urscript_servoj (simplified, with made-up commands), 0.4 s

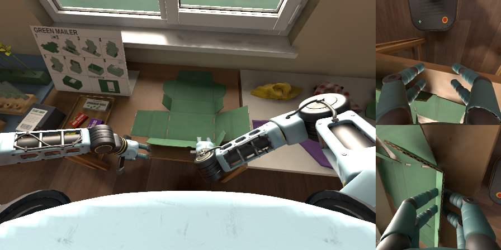R joints 66 24 -123 121 14 -85 -59, 343 -62 823, 57 -1 -82, -82 2 -57, 0, tips 19 -5 130, 19 8 130, -19 6 130, -19 -7 129. L joints 63 70 -111 125 53 -45 -25, 309 202 807, 8 -25 -97, 3 97 -25, 50, tips 19 33 131, 19 -33 131, -19 -33 131, -19 33 132. Torso joints 763. Base. Head 0 62. Camera 117 1 1444, 47 0 -88, 0 -100 0
right: servoj([1.1480, 0.4133, -2.1465, 2.1053, 0.2513, -1.4922, -1.0356])
right: rq_move(255)
right: set_thumb([0.019, -0.005, 0.130])
right: set_index([0.019, 0.008, 0.130])
right: set_middle([-0.019, 0.006, 0.130])
right: set_ring([-0.019, -0.007, 0.129])
left: servoj([1.0921, 1.2133, -1.9293, 2.1760, 0.9294, -0.7871, -0.4322])
left: rq_move(141)
left: set_thumb([0.019, 0.033, 0.131])
left: set_index([0.019, -0.033, 0.131])
left: set_middle([-0.019, -0.033, 0.131])
left: set_ring([-0.019, 0.033, 0.132])
set_torso([0.763])
set_base([0.000, 0.000, 0.0000])
set_head([0.0016, 1.0821])

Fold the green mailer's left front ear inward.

right: servoj([1.1491, 0.4168, -2.1485, 2.1065, 0.2477, -1.4850, -1.0359])
right: set_thumb([0.019, 0.005, 0.126])
right: set_index([0.019, -0.010, 0.120])
right: set_middle([-0.019, -0.014, 0.118])
right: set_ring([-0.019, 0.010, 0.120])
left: servoj([1.1504, 1.1692, -1.8922, 2.0081, 1.2690, -0.7078, -0.7719])
left: set_middle([-0.019, -0.034, 0.131])
set_base([0.000, 0.000, -0.0001])
set_head([-0.0004, 1.0808])
